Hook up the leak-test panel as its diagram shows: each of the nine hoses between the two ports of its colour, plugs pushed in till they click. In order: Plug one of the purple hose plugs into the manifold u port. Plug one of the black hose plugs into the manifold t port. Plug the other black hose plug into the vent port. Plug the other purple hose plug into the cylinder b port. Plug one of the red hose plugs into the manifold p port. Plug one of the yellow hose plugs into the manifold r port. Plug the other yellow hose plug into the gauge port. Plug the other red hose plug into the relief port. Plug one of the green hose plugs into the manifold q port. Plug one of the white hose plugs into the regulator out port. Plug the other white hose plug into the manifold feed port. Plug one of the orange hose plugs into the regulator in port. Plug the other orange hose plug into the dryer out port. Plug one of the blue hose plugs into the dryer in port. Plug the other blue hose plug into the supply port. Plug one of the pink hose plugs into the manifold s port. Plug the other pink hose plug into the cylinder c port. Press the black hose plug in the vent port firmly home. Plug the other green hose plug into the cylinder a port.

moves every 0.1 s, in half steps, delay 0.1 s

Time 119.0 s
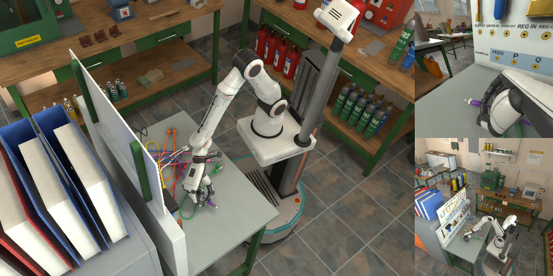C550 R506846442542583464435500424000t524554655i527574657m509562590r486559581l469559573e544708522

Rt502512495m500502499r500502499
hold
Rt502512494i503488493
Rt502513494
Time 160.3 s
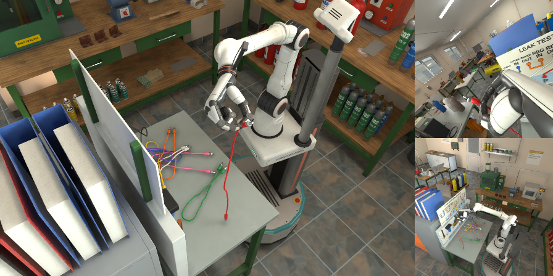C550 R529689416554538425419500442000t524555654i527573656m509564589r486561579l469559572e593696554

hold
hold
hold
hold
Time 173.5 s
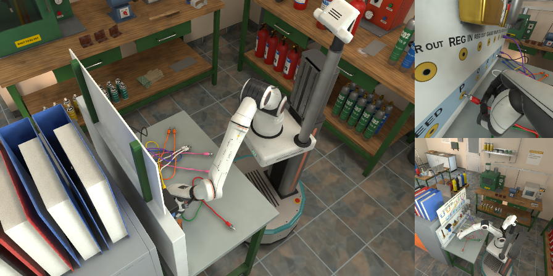C550 R462841425468590471431499572000t524555654i527573656m509564589r486561579l469559572e551721493

R500504498
R496498497
R494496497
R496496499
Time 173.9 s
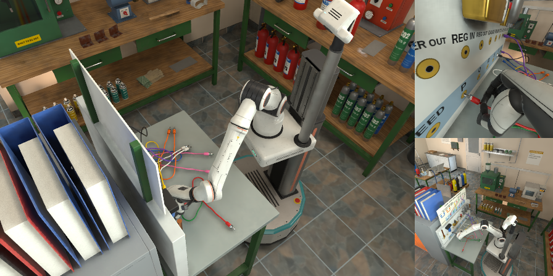C550 R461842424468590471431499572000t524555654i527573656m509564589r486561579l469559572e551722492

hold
R500496502
hold
hold
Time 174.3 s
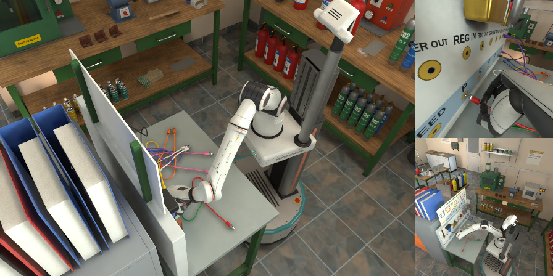C550 R461841424468590471431499572000t524555654i527573656m509564589r486561579l469559572e550722492

hold
hold
hold
hold
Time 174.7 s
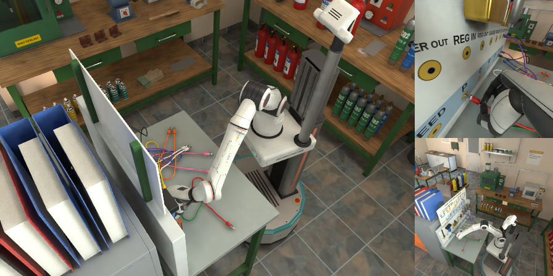C550 R461841424468590471431499572000t524555654i527573656m509564589r486561579l469559572e550722492

hold
hold
R504494501497502504500
R506492499493506509500t503519490i504482488
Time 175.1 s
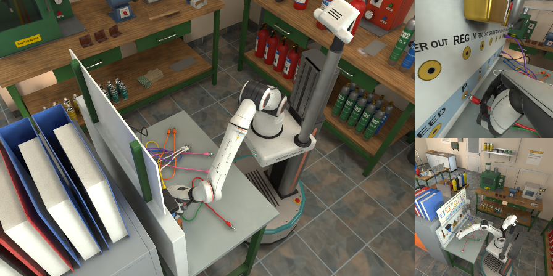C550 R461841424468590470431499572000t524555654i527573656m509564589r486561579l469559572e550722492

R506492497491506511500t503520490i504480487
R506492497491506509500
R504490497491508509500
R504490497491508511500t504520489i505479485
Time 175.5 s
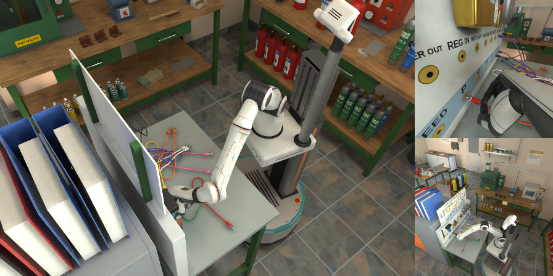C550 R462840422460585466435499576000t523556654i527573658m509564589r486561579l469559572e552722491

R504492497492508511500
R503492496493508509500
R503492496491508509500
R503492496491506509500
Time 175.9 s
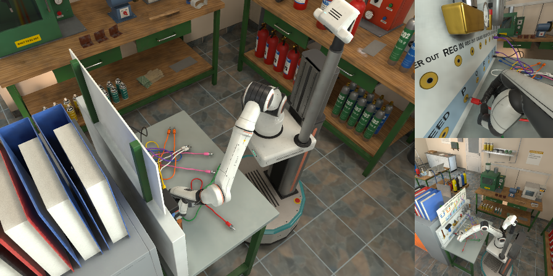C550 R462838421452580464439500580000t523556654i526573658m509564589r486561579l469559572e554722490

R502494498495504505500
hold
hold
hold
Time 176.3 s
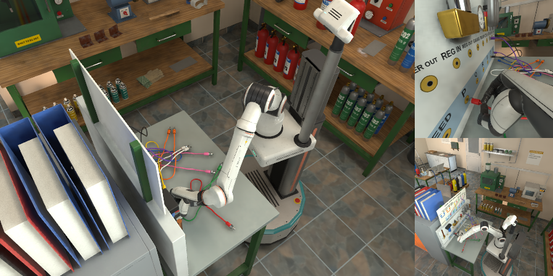C550 R462837421448577462441500581000t523556654i526573658m509564589r486561579l469559572e554722489

hold
hold
hold
R498500502
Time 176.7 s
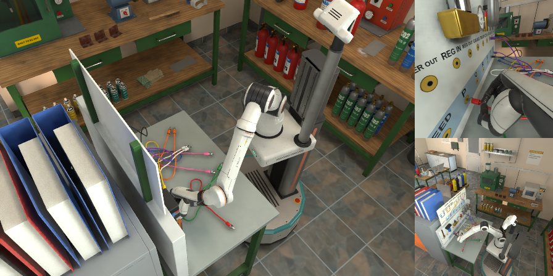C550 R462837421448577462441500581000t523556654i526573658m509564589r486561579l469559572e554722489

R496504503
R494504503
R494504503
hold
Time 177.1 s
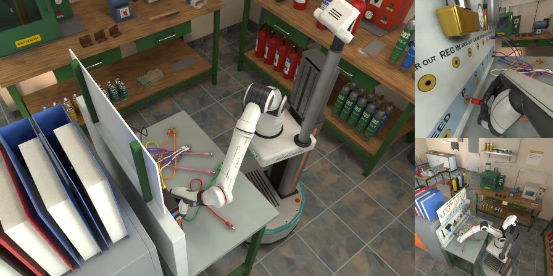C550 R462838421448577462441500581000t523556654i526573658m509564589r486561579l469559572e554723489

hold
hold
hold
hold
R496498499498500502500
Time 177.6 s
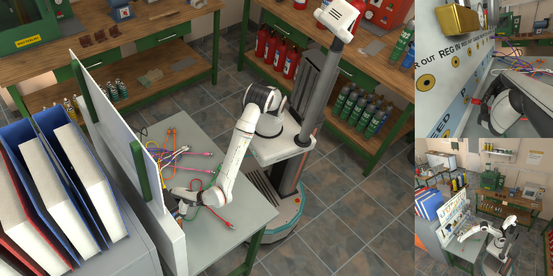C550 R461838421448577462441500581000t523556654i526573658m509564589r486561579l469559572e554723489

R494498499495500505500
R494500497
R492500497
R491498495
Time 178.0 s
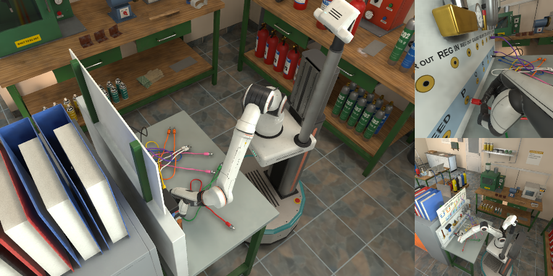C550 R461838421446574461441500581000t523556654i526573658m509564589r486561579l469559572e554723489

R492498497
R490496497
R489496494
R487496492
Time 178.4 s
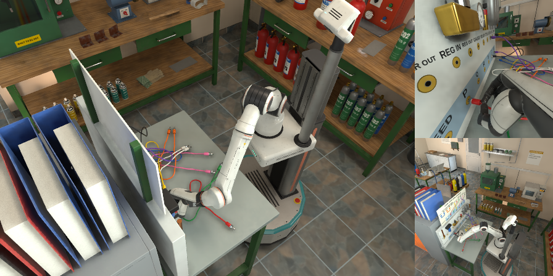C550 R460839420446575461441500581000t523556654i526573658m509564589r486561579l469559572e553724488

R487496492
R485494492
R483494490
hold
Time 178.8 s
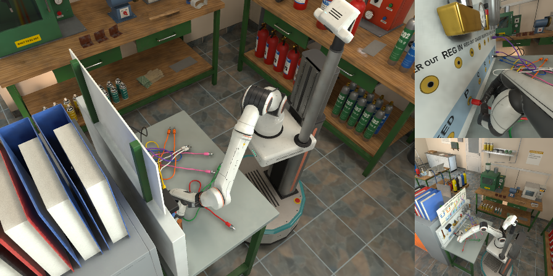C550 R459838419446575461441500581000t523556653i527573657m509564589r486561579l469559572e552725488

hold
R494498497
R500498500
R503500504500500500500
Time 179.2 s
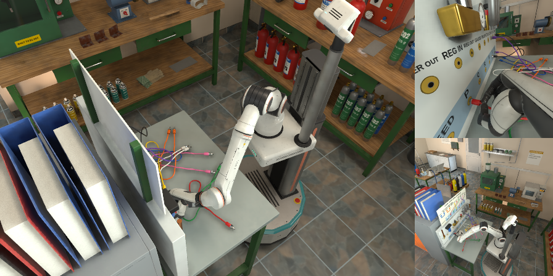C550 R459838419446574461441500581000t523556654i527573657m509564589r486561579l469559572e553725488

R505500507
hold
Rt504519490i504480486
Rt503515493i503484490m500500499r499501499l500501499
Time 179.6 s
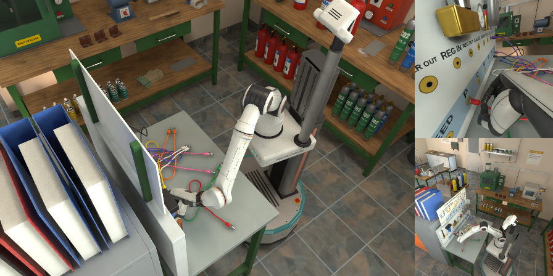C550 R460838420446574461441500581000t523556654i527573657m509564589r486561579l469559572e553724488

Rt503511496i503488493m500500498r499501498
Rt502510496m500500499
Rt501511495i499488492r500500499
Rt498514493i494488492m500500501r500500501l501499501
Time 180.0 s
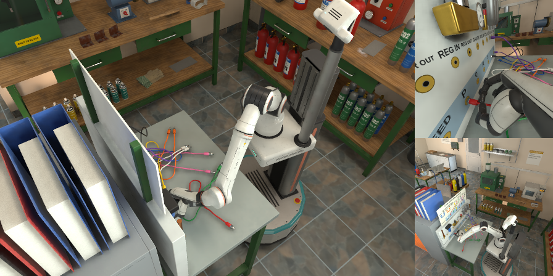C550 R460839421446575461442500581000t528555655i535572658m510564588r485562578l468560571e553724488

Rt500516492i496486490
Rt502517491i500482488
Rt502519489i500480486
Rt504521488i504478484
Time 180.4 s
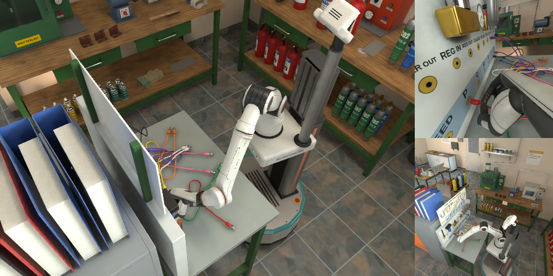C550 R460838420446574461441500581000t523555654i526573658m510564588r485561579l468560572e553724488

Ri505479485
hold
Rt504520489i504480486m500499501
Rt503510494i502492492m500498506r500499502l501498503
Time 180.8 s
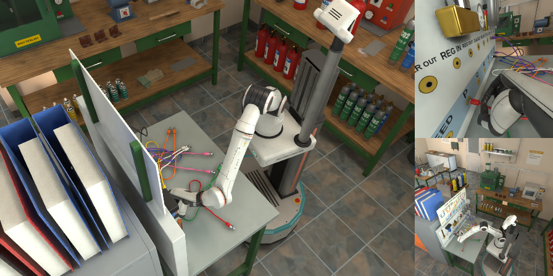C550 R460838420446574461441500581000t523555654i527573657m510564588r485561579l468559572e553724488

Rt502495499i500508498m500496509r500497509l502497510
Rt501489500i498516499m499500510l501498507
Rt502487502i498516501m499500507l500499504
Rt500490502i498511501r500500503l500500502
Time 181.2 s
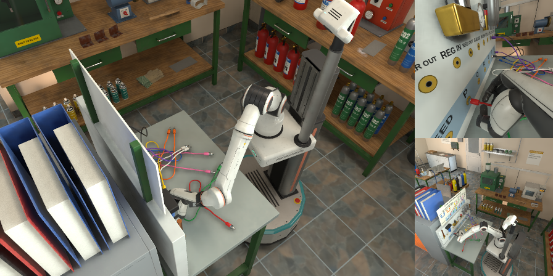C550 R460839420446575461441500581004t524549653i526585656m509562599r486559588l469557580e553724488

Rt500497501i499502500m500500503r500500503l500500502
Ri500499500m500500503r500500503l501500502
R505492505m500500503r500500503l501500502
R516476514t500501500m500500503l501500502
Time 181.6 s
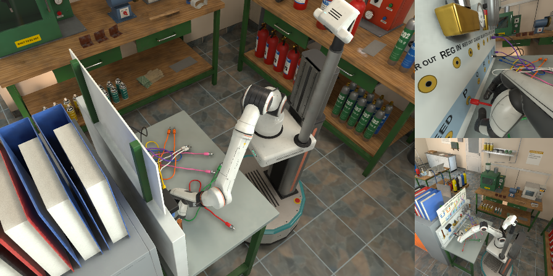C550 R460838420446574461441500581012t524543655i524591657m509562603r486558591l469556582e553724488

R531462524r500499502l501499502
R548456534
R555458541502498498500r500499501
R556464548507488495500
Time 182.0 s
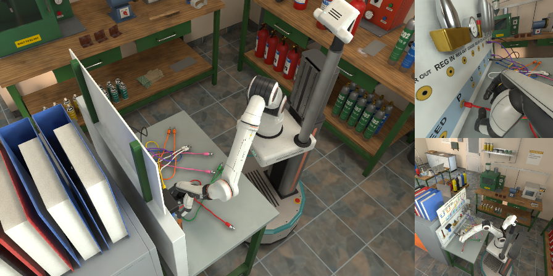C550 R468831426446574460441500581011t524543655i525591657m509561605r486558593l470555584e558717494

R548474549509480493500
R528482546511474489500
R509488541512470487500
R493494537511470489500
